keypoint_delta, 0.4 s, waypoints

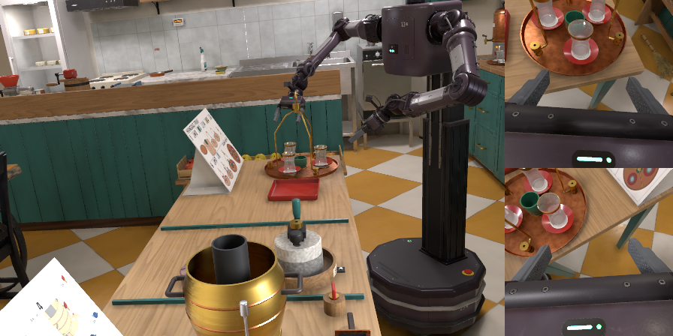R 115 489 2238, -38 71 -60, -84 0 54, 110. L 374 517 1937, -72 62 31, 39 0 92, 110. Base. Camera 651, -3 30 95, 100 10 0

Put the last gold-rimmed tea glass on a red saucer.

R500500500 L517495496500499499500498499 B500500500
